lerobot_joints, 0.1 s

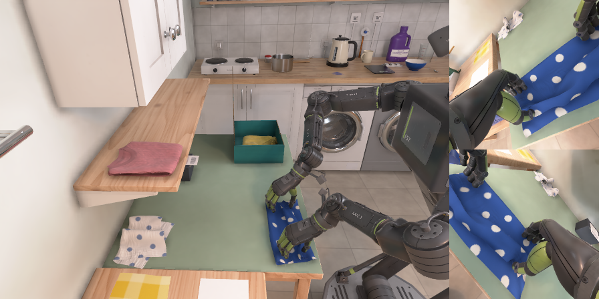R joints 75 29 -106 102 31 -55 76, 492 -37 842, 3 1 -100, 93 36 3, 61, tips 15 9 124, 21 85 125, 4 85 125, -13 85 122, -27 87 109. L joints 76 44 -110 112 26 -64 93, 474 163 840, 2 1 -100, -100 -1 -2, 47, tips 15 -16 124, 21 -78 125, 4 -78 125, -12 -78 121, -28 -80 110. Torso joints 459. Base. Camera 648 851 1625, 6 -86 -51, -100 -5 -3
{"right_j1.pos": 74.8, "right_j2.pos": 28.7, "right_j3.pos": -105.6, "right_j4.pos": 101.9, "right_j5.pos": 31.0, "right_j6.pos": -55.2, "right_j7.pos": 76.2, "right_grip.pos": 63, "right_thumb_x.pos": 15.1, "right_thumb_y.pos": 9.0, "right_thumb_z.pos": 124.2, "right_index_x.pos": 21.3, "right_index_y.pos": 84.6, "right_index_z.pos": 125.0, "right_middle_x.pos": 3.7, "right_middle_y.pos": 84.6, "right_middle_z.pos": 124.9, "right_ring_x.pos": -12.7, "right_ring_y.pos": 84.8, "right_ring_z.pos": 121.7, "right_little_x.pos": -27.3, "right_little_y.pos": 86.8, "right_little_z.pos": 109.2, "left_j1.pos": 75.9, "left_j2.pos": 44.4, "left_j3.pos": -109.6, "left_j4.pos": 112.4, "left_j5.pos": 25.7, "left_j6.pos": -63.6, "left_j7.pos": 93.1, "left_grip.pos": 49, "left_thumb_x.pos": 14.9, "left_thumb_y.pos": -15.9, "left_thumb_z.pos": 124.4, "left_index_x.pos": 21.1, "left_index_y.pos": -77.9, "left_index_z.pos": 125.1, "left_middle_x.pos": 3.9, "left_middle_y.pos": -78.1, "left_middle_z.pos": 125.1, "left_ring_x.pos": -12.2, "left_ring_y.pos": -78.4, "left_ring_z.pos": 121.3, "left_little_x.pos": -27.7, "left_little_y.pos": -79.9, "left_little_z.pos": 109.5, "t1.pos": 459.1, "forward.pos": 0.0, "left.pos": 0.0, "turn_left.pos": 0.0}

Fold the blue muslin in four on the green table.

{"right_j1.pos": 74.6, "right_j2.pos": 28.5, "right_j3.pos": -105.6, "right_j4.pos": 101.4, "right_j5.pos": 30.9, "right_j6.pos": -55.0, "right_j7.pos": 76.1, "right_grip.pos": 63, "right_thumb_x.pos": 15.3, "right_thumb_y.pos": 9.5, "right_thumb_z.pos": 124.1, "right_index_x.pos": 21.2, "right_index_y.pos": 84.8, "right_index_z.pos": 125.0, "right_middle_x.pos": 3.7, "right_middle_y.pos": 84.8, "right_middle_z.pos": 125.0, "right_ring_x.pos": -12.9, "right_ring_y.pos": 84.9, "right_ring_z.pos": 121.6, "right_little_x.pos": -27.2, "right_little_y.pos": 87.0, "right_little_z.pos": 109.2, "left_j1.pos": 75.5, "left_j2.pos": 44.2, "left_j3.pos": -109.6, "left_j4.pos": 112.0, "left_j5.pos": 25.3, "left_j6.pos": -63.5, "left_j7.pos": 93.2, "left_grip.pos": 50, "left_thumb_x.pos": 15.0, "left_thumb_y.pos": -15.4, "left_thumb_z.pos": 124.4, "left_index_x.pos": 21.1, "left_index_y.pos": -78.1, "left_index_z.pos": 125.1, "left_middle_x.pos": 3.9, "left_middle_y.pos": -78.2, "left_middle_z.pos": 125.1, "left_ring_x.pos": -12.2, "left_ring_y.pos": -77.8, "left_ring_z.pos": 121.3, "left_little_x.pos": -27.8, "left_little_y.pos": -80.1, "left_little_z.pos": 109.5, "t1.pos": 459.1, "forward.pos": -0.1, "left.pos": 0.0, "turn_left.pos": 0.0}
